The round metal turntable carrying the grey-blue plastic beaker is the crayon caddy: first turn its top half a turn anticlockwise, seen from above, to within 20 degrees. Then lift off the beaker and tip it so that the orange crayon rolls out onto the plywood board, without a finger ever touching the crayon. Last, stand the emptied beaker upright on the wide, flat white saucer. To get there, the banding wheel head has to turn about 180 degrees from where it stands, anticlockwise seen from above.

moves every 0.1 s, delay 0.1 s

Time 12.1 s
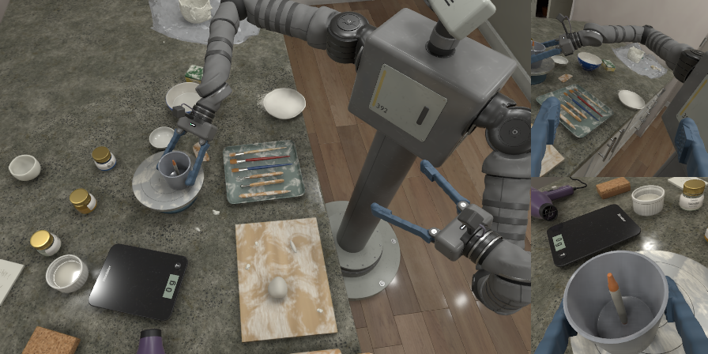C557 R436714393457554427414500551083e477668522 L566661353444524580577480560124e635720318

R502491500
R505483498
R510477495
R520473490
R532473485501500499500
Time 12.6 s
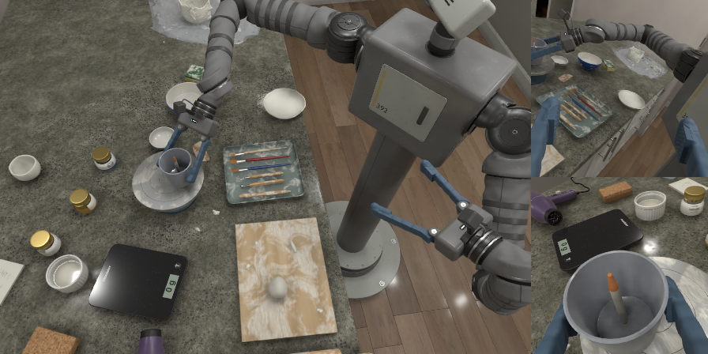C557 R439707392457554427414500551083e477667522 L566661353444524580577480560124e635720318

R544478480503499494500
R553483477505498488500
R558491475507496483500e484489466
R561495475508496480500e484488462
R561499475508496479500e485488458
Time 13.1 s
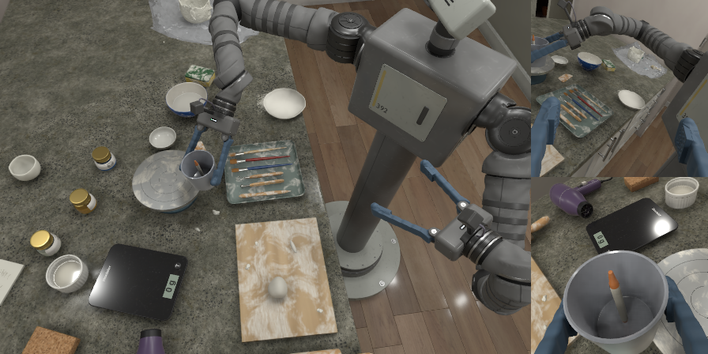C557 R459700383467563430414509549083e472665514 L566661353444524580577480560124e635720318

R561502475508496478500e486491456
R561504474508496478500e488493455
R561506474508495479500
R561508475508495479500
R560509475508495479500
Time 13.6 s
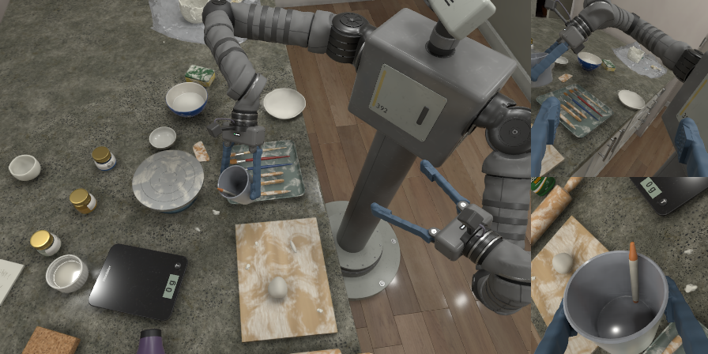C557 R485702372493577437417531547083e466661495 L566661353444524580577480560124e635720318

R560511476508496479500
R560512475508496479500
R560513476508496479500
R560514476508496479500e502515454
R559516476508496478500e504518455
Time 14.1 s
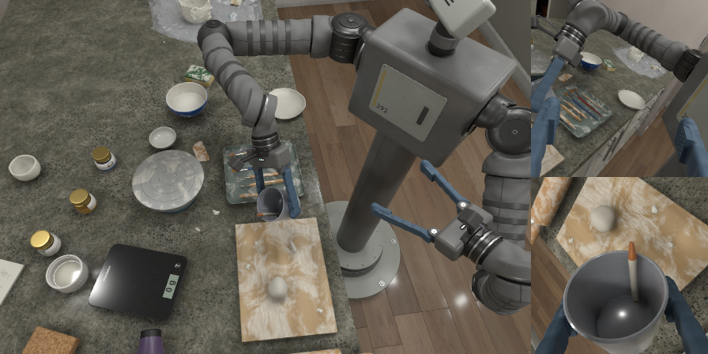C557 R511707361522582448427550547083e465664474 L566661353444524580577480560124e635720318

R558517476508496479500
R553519478507496480500
R548520481506497482500
R539520485505498485500
R529519489504498488500
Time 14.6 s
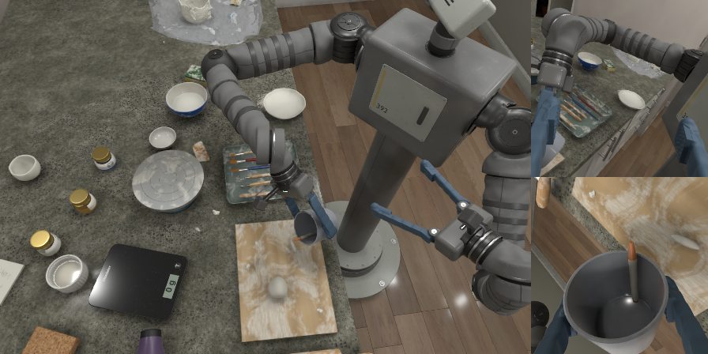C557 R534715352549577459441564550083e467673455 L566661353444524580577480560124e635720318

R518516493503499491500
R510513496502499494500
hold
hold
R500501500
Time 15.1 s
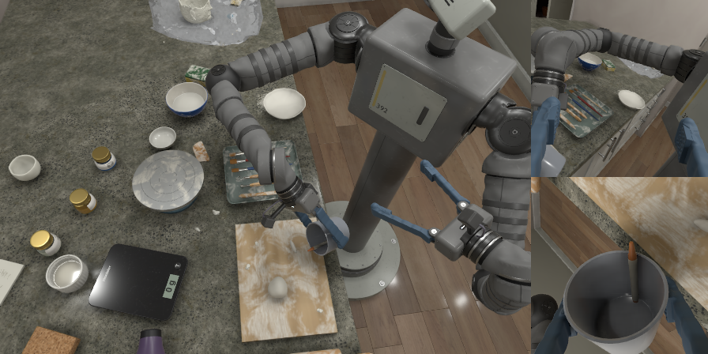C557 R540720349557573462448568551083e470681450 L566661353444524580577480560124e635720318

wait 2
R500500500501500498500
R499501500502500496500
R499502499504500493500
R498503499505500490500
R498503499507500486500
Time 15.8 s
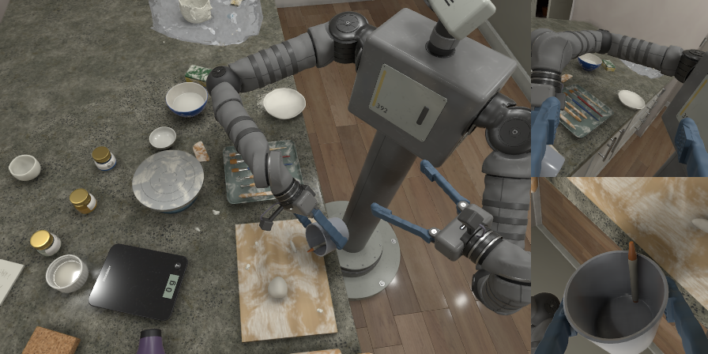C557 R540721349561571465451569553083e470683450 L566661353444524580577480560124e635720318

R497503499508500484500
R497502498509500482500
R496501498509500482500
R495499497510500482500
R495499497510500482500
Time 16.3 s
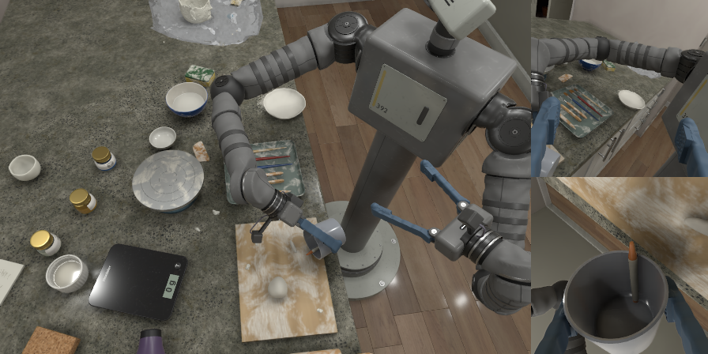C557 R539722348577558473469572562083e472689448 L566661353444524580577480560124e635720318

R495497497510500483500
R495497497509500483500
R495495497508500485500
R495496497507500486500
R495496498506500488500
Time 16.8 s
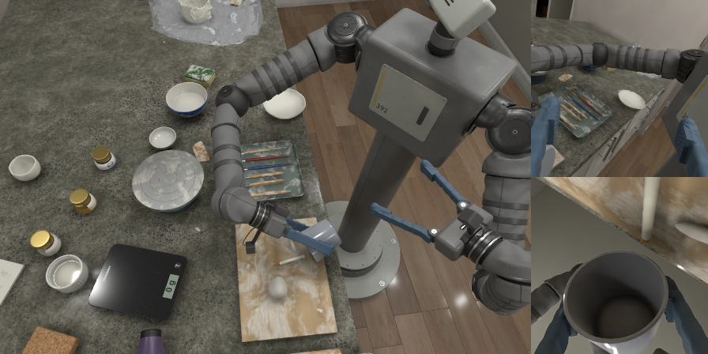C557 R536721347589540480486568572083e476695444 L566661353444524580577480560124e635720318

R496497498506500489500
R497498498505500491500
R498498498504500493500
R498499499503500495500
hold
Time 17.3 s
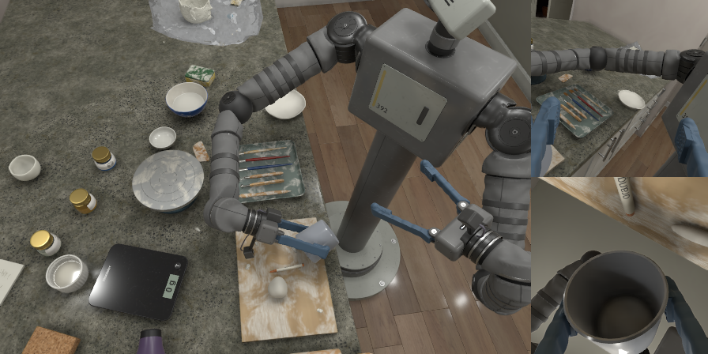C557 R535720346594528482496564577083e478698441 L566661353444524580577480560124e635720318

hold
hold
R500495500
R499489501
R497480503496498502500
R494474508492497504500
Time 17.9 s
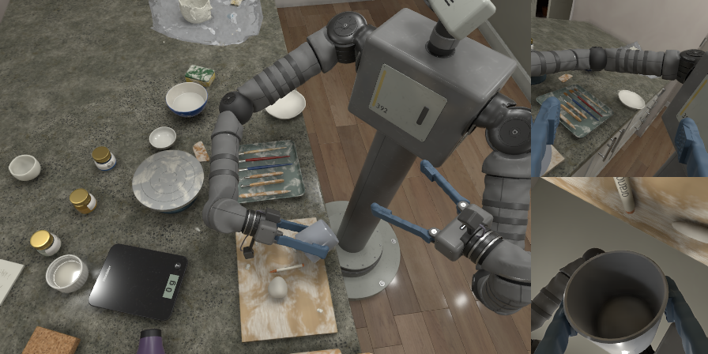C557 R535718346595527482497563578083e478698441 L566661353444524580577480560124e635720318

R491470516487495506500
R487469525483493508500
R483472535481492509500
R482477541480492509500
R483483546480492510500
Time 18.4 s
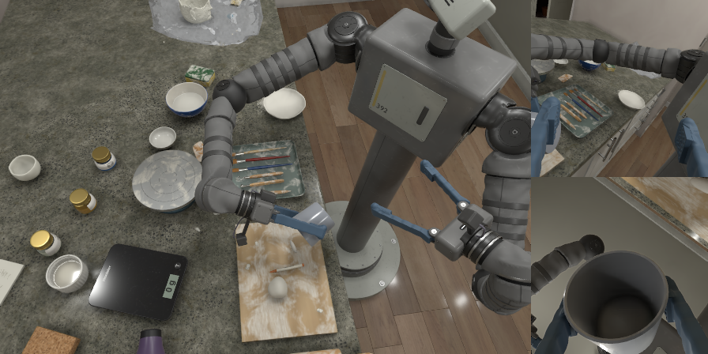C557 R530706354593532483485576564083e473691448 L566661353444524580577480560124e635720318

R485488548481492510500
R486491549481491510500
R487493550481491509500
R488495550480491509500
R489496551480492509500
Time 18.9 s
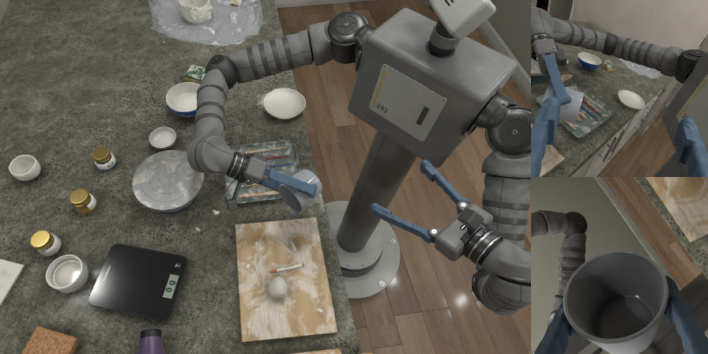C557 R524701374589542483466587536083e467686468 L566661353444524580577480560124e635720318

R491498551480492510500
R491498551480492510500
R493500551481491510500
R493500551481491510500
R494501552481492510500
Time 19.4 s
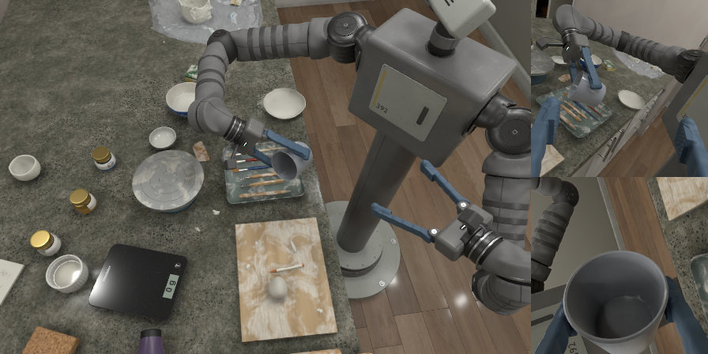C557 R519700398584550479449586502083e468682497 L566661353444524580577480560124e635720318

R495502552480492509500
R496503552480492509500
R496504551480492510500
R497504551481492510500
R497505551481492510500
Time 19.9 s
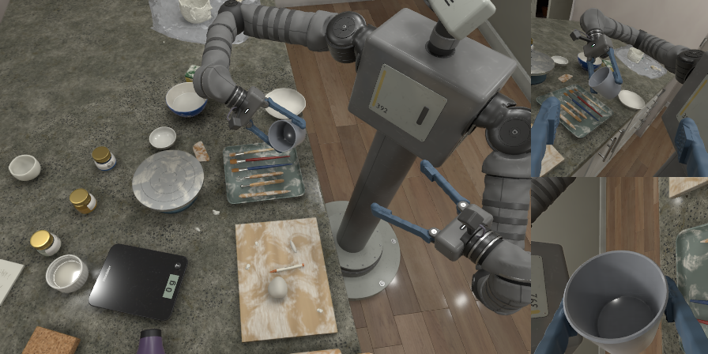C557 R518701418579554473440575474083e476675519 L566661353444524580577480560124e635720318

R498506551480491510500
R499506551480491510500
R500507551480492510500
R500508550480492510500e551461542
R500510550480492510500e552466536
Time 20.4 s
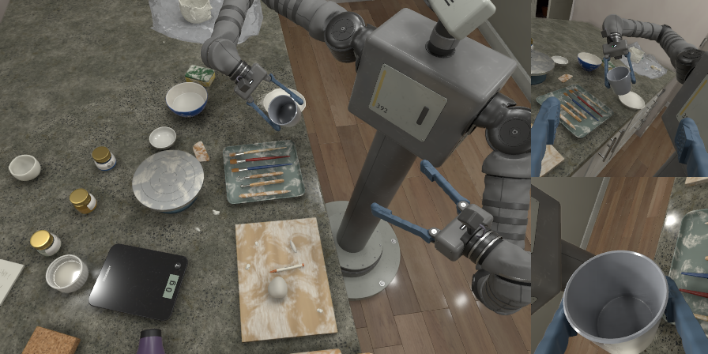C557 R517703441574557465434554447083e493658543 L566661353444524580577480560124e635720318

R500511550480491510500
R501513550481491510500
R502515549481491510500
R503518547481492510500
R503521545481492510500
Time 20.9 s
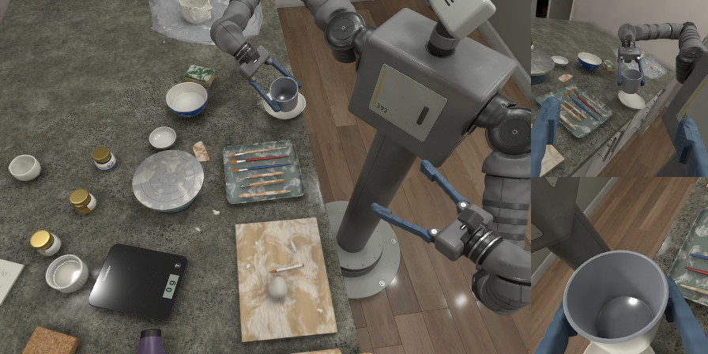C557 R517708462570556456435525428083e516645556 L566661353444524580577480560124e635720318

R503524541484493509500
R502527536488495507500
R502528527
R501528519498498502500
R501522510
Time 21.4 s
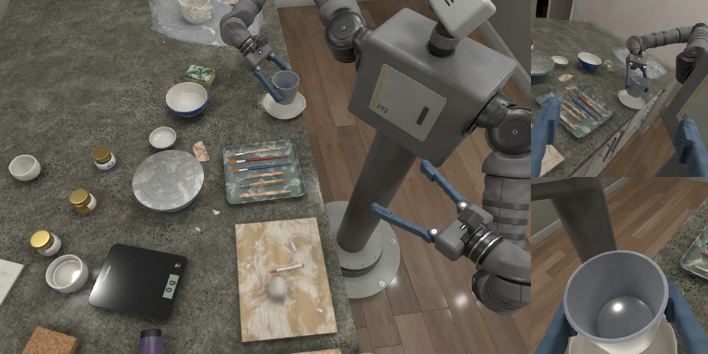C557 R519719479568553449440501420083e527641560 L566661353444524580577480560124e635720318

R500516505
R501509501
R500504500
hold
hold
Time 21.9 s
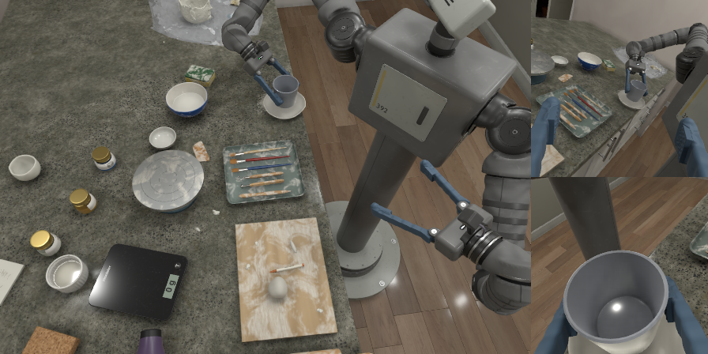C557 R519725481568554450441500419083e525642559 L566661353444524580577480560124e635720318

R500500500
R500502500
R501505501
R501507501
R500507501
R500507500
R500507500
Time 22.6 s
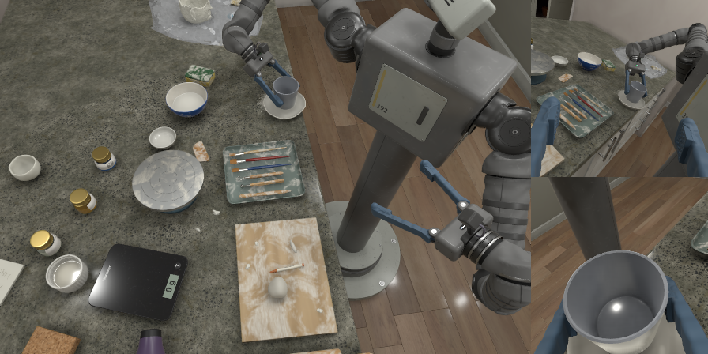C557 R519727482568554450441500419083e524642559 L566661353444524580577480560124e635720318

R500507500
R500507500e499505501
R500507500
R500507500
R500506500
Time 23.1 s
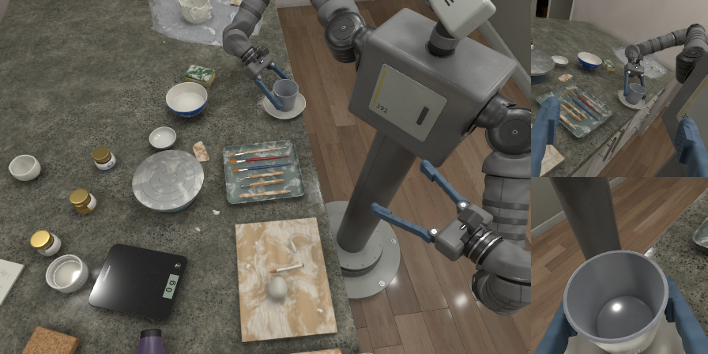C557 R519731482568554450441500419083e523645559 L566661353444524580577480560124e635720318

R500500500
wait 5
R500500500500500500529
hold
hold
hold
hold
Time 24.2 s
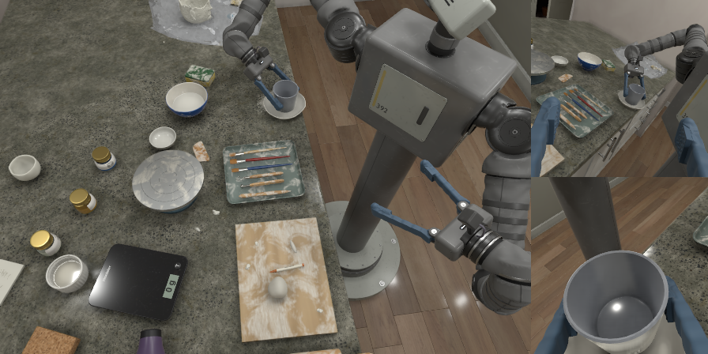C557 R519731482568554450441500419083e523644559 L566661353444524580577480560124e635720318

hold
hold
R499498501
R497496502
R493491505
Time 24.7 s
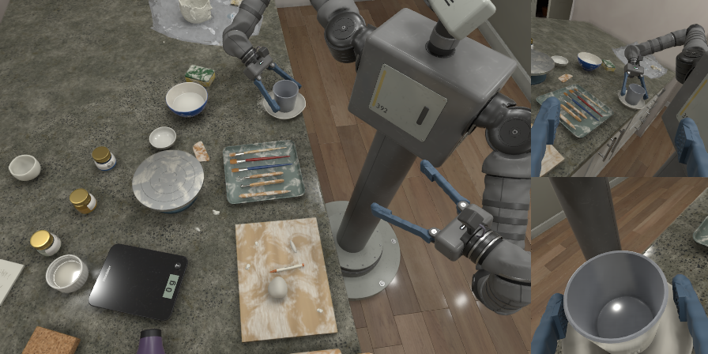C557 R519731482568554450441500419112e523644559 L566661353444524580577480560124e635720318

R489485508
R484476511
R480469514
R478463515
R478461516
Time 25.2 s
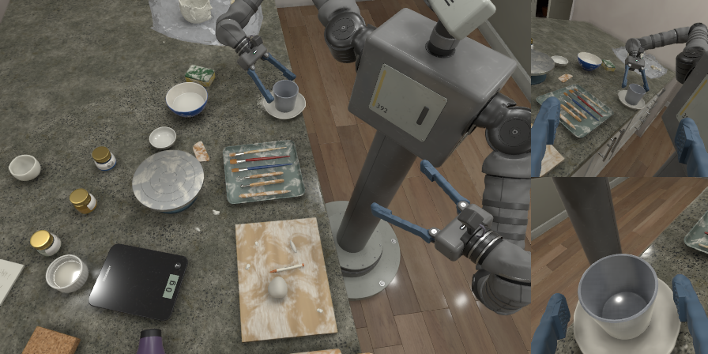C557 R513722486568554450441500419112e525642559 L566661353444524580577480560124e635720318

R481463514
R484468512
R488475508
R492483505
R495490503
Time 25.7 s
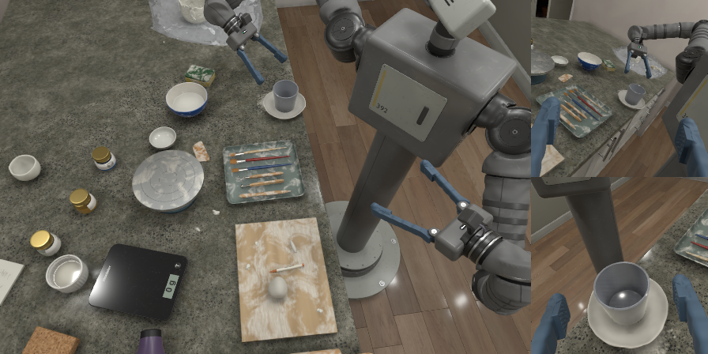C557 R505707492568554450441500419112e528637559 L566661353444524580577480560124e635720318

hold
hold
hold
hold
hold
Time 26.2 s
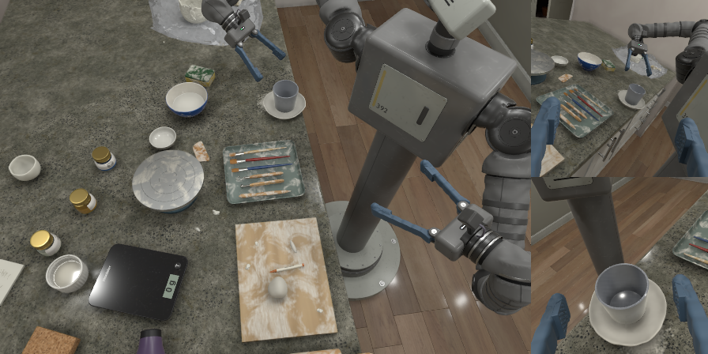C557 R505706492568554450441500419112e528636559 L566661353444524580577480560124e635720318

hold
hold
hold
hold
hold
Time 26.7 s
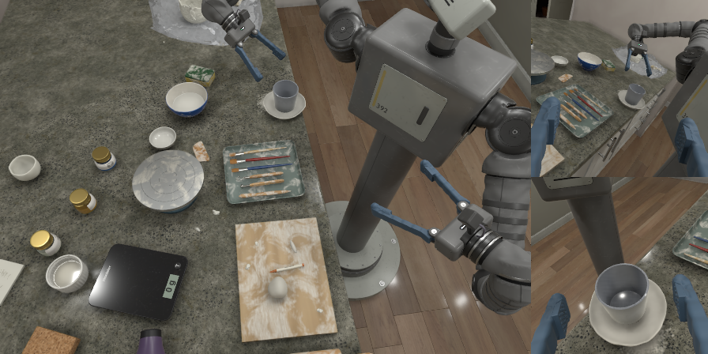C557 R505706492568554450441500419112e528636559 L566661353444524580577480560124e635720318

done
